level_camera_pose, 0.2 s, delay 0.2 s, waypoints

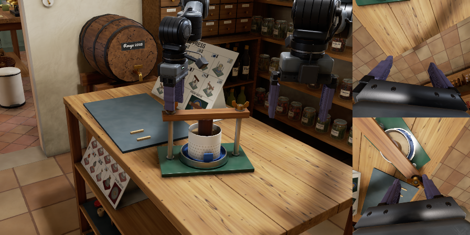R 0 378 972, 0 100 1, -38 1 -93, 58. L 260 288 692, 0 100 0, 99 0 -14, 94. Base. Camera 1399, 1 40 92, 100 -1 0
R500594493500600501462501407058 L565572423500600500599500486094 B500500500

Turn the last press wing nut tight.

R494595502500600500463500407058
